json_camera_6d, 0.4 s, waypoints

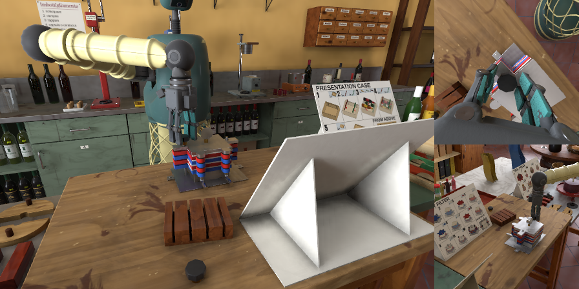R -105 -28 744, -1 93 36, 67 -27 70, 46. Base. Camera 388, 0 -93 -36
{"arm": {"position": [-0.105, -0.028, 0.744], "rotation": [-0.746, -0.249, 0.618, 0.666, -0.266, 0.697], "gripper": 0.046}, "base": [0.000, 0.000, 0.000]}

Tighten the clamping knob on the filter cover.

{"arm": {"position": [-0.105, -0.028, 0.745], "rotation": [-0.790, -0.231, 0.568, 0.614, -0.283, 0.737], "gripper": 0.006}, "base": [0.000, 0.000, 0.000]}
